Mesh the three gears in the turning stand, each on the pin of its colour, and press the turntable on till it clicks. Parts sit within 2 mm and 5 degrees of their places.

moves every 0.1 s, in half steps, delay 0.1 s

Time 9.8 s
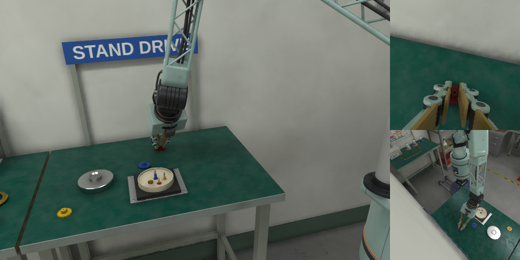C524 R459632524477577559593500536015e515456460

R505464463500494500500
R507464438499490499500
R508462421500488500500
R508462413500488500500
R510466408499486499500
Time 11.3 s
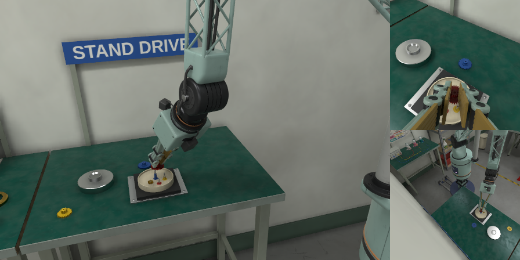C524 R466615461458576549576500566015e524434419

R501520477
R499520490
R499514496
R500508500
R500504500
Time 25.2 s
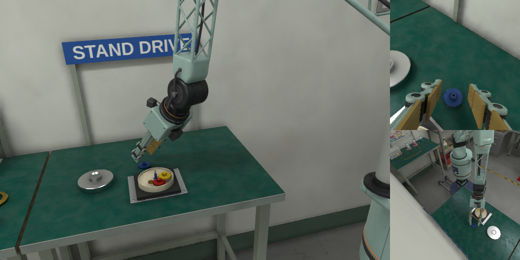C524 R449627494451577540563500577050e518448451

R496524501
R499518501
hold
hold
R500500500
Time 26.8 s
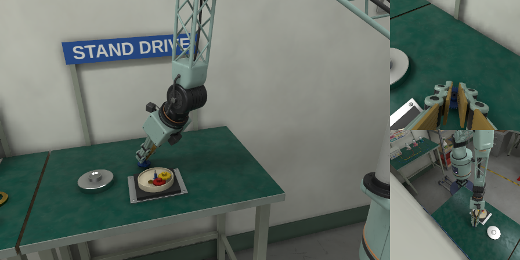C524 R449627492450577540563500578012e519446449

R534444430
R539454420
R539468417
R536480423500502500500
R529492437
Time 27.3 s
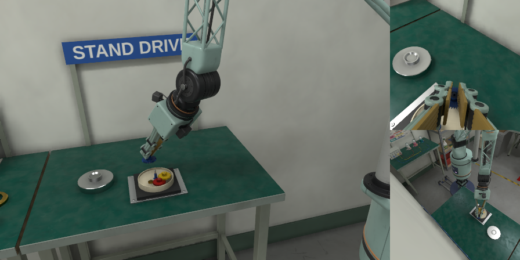C524 R458615475450577540563500578012e526435436

R523502453500502497500
R513510472
R503514489499500499500
R500510497
hold
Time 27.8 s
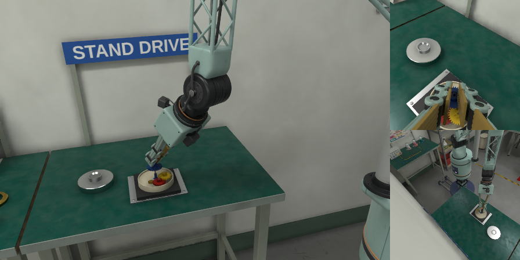C524 R463615464451577541564500577012e525434426

R501500499
hold
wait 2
R499502501
R499504501
R500506500
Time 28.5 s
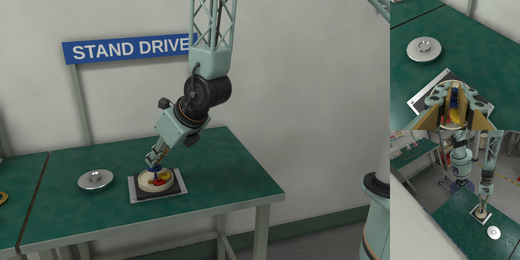C524 R463616463451577540564500577012e524434427

R500508500
R500510500
R500512500
R500512500
R500512500
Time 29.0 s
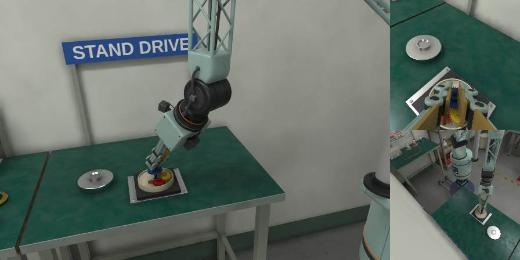C524 R463619463451577540564500577012e522437427

R500510500
R500508500
hold
hold
R500504500499500499510
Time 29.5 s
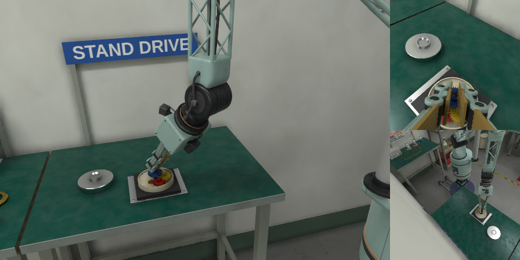C524 R463620463451577541564500577012e521438427

R500504500500500500507
hold
hold
R499492501
R499476501
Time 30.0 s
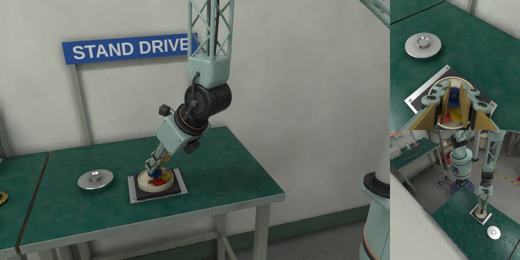C524 R463620463451577541564500577019e521438427

R482468500
R450474501
R422486505
R406496506
R399506504501500501540
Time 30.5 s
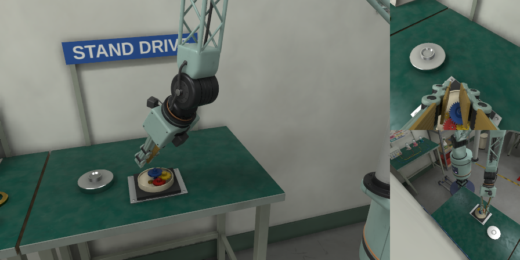C524 R450615464451577541564500577019e523436426

R398514505501500504540
R403516506501500504540
R409516506501498504540
R422516502501498504536
R436514503
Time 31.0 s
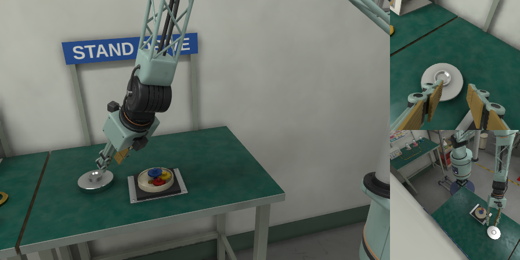C524 R426618465452577542565500576058e515445425

R456508502
R474506501
R487502501
R493500501
hold
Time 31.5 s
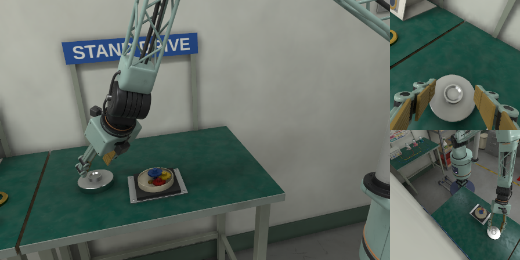C524 R415621466451576542565500576080e511451425

hold
hold
R494512505500500500481
R490524509
R488532508
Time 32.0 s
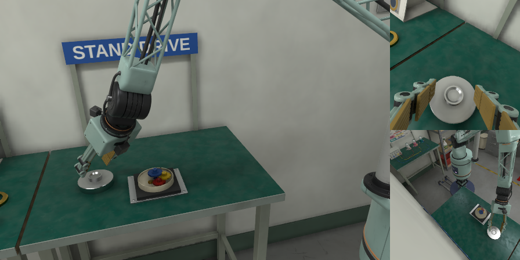C524 R414621466450576542564500577080e510452426

R494530505
R497524503
R499516501
R500508500
hold
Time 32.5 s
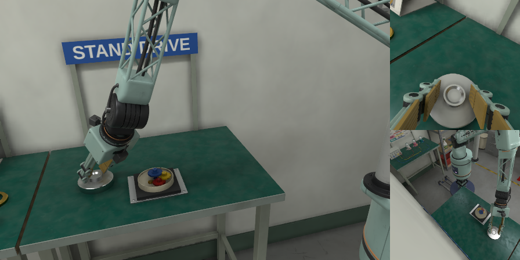C524 R412628468450576542564500576061e506458427

hold
R500502500500500500460
R500502500500500500490
R500502500500500500490
R500502500500500500490
R499502499500500500460
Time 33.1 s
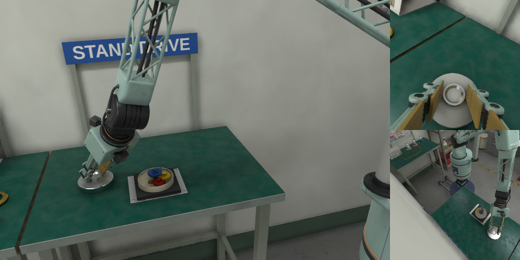C524 R413628468450576542564500576043e506458427

R500502500500500500490
R500500500500498500490
R503488500500498500490
R510472499
R534456496
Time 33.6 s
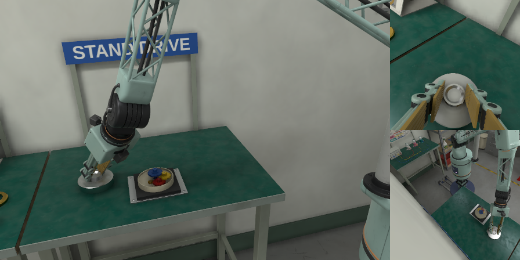C524 R413627468450576541564500577043e507457427

R557448495500502500500
R575446495
R584448495
R590456495
R595466493
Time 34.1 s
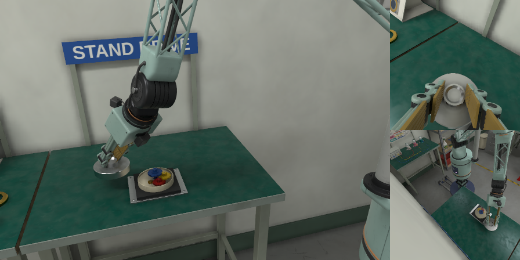C524 R431613466448575541564501577043e518442426

R595478493
R595486493
R584496495
R570506497
R550514499
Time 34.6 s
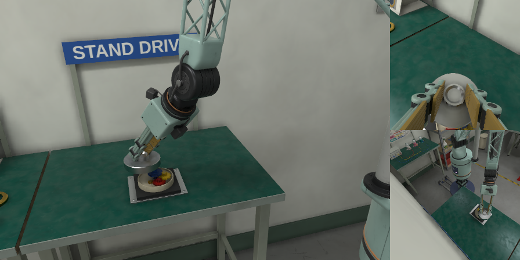C524 R456608464449575541564501577043e528431425

R533520498
R520526498
R513526499
R507522499
R501516499
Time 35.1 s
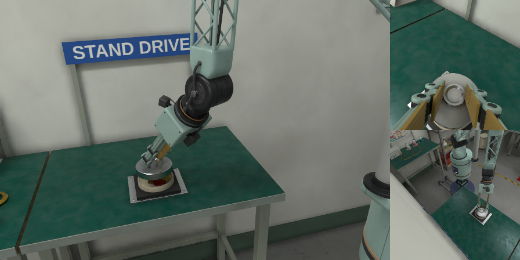C524 R463614463450576542564500577043e525433426

R500510500
hold
R500500500
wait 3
R501502501
R501504501
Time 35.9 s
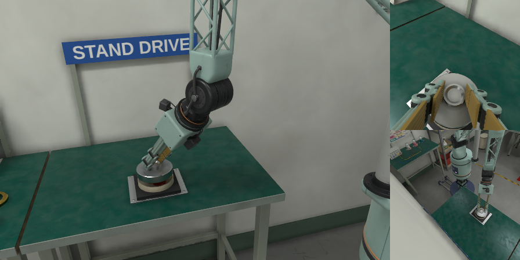C524 R463616463450576542564500577043e523435426

R500508500
R501508499
R500510500
R500510500
R500510500
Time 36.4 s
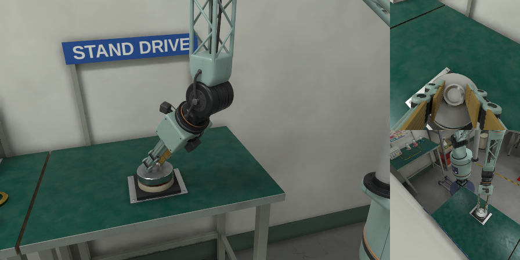C524 R463618463450576542564500577043e522437426

R501506499
hold
R500504500
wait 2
R499508501
R497512503
R497518503
R496522504
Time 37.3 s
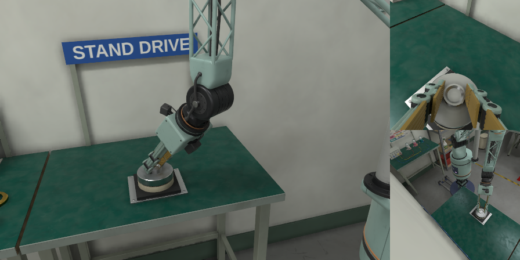C524 R463619463450576542564500577043e521438426

R496524504
R494528505
hold
hold
R496520504
R499510501
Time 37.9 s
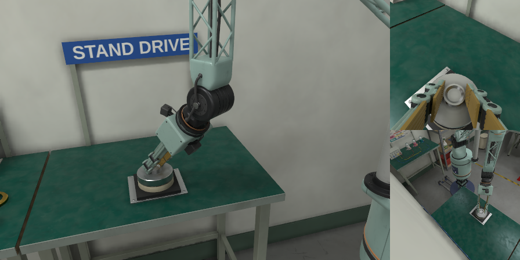C524 R463619463449575542564500577043e520439426

R500504500
R500500500499500499515
hold
hold
hold
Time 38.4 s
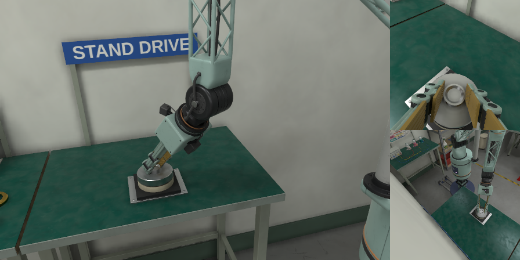C524 R463619463450576542564500576048e521438426

R500498500
R500486500
R501472501500500500540
R509452508500500500540
R517440519500500500540
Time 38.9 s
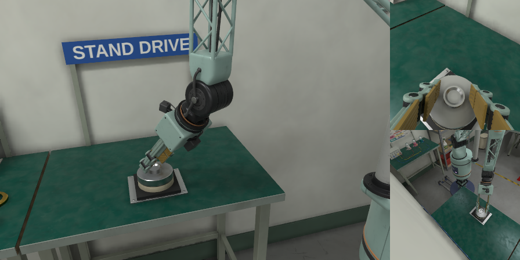C524 R463616463450576542564500577067e523435426

R529446536500500500540
R537464548500500500540
R539476551500500500540
R537480545500500500540
R532484539500500500540
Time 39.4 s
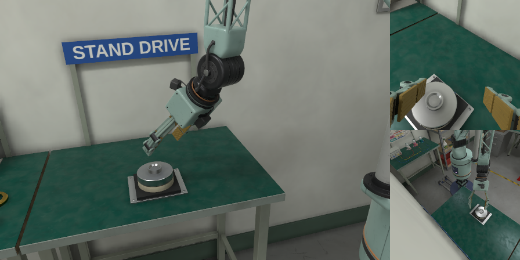C524 R471604473450576541564501577124e536424434

R528488534501502499538
R521490527
R516492518
R512494513
R507496507
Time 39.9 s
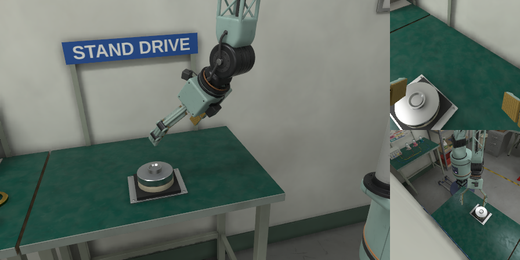C524 R478600481450576541564500577176e542420440

R503500503500500500500
hold
hold
hold
hold
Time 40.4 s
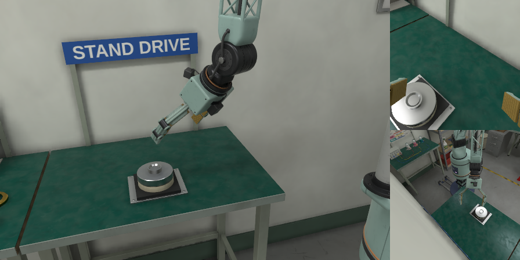C524 R479600482450576541564500577176e543420441

hold
hold
hold
hold
hold
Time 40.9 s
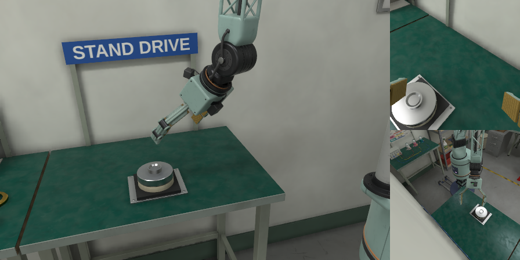C524 R479600482450576541564500577176e543420441

hold
hold
hold
hold
hold
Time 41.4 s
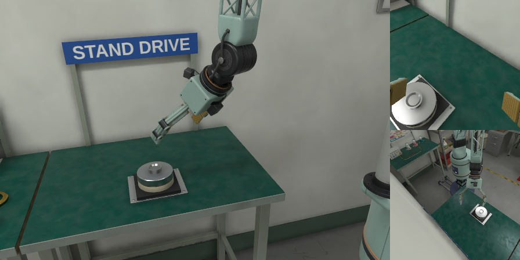C524 R479600482450576541564500577176e543420441

done
